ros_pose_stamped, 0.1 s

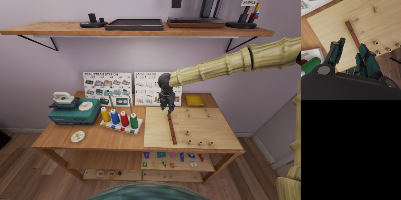R 676 -74 202, 15 -13 -98, -61 -79 1, 43. Base. Camera 135 5 744, 75 5 -66, 6 -100 0
pose: {position: {x: 0.6756, y: -0.0742, z: 0.2020}, orientation: {x: 0.941, y: -0.322, z: 0.095, w: 0.037}}
gripper: {position: 0.0427}
base: {forward: 0.0000, left: 0.0000, turn_left: 0.000}

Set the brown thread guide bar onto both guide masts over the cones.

pose: {position: {x: 0.6714, y: -0.0839, z: 0.1898}, orientation: {x: 0.968, y: -0.239, z: 0.077, w: 0.023}}
base: {forward: 0.0000, left: 0.0001, turn_left: 0.000}
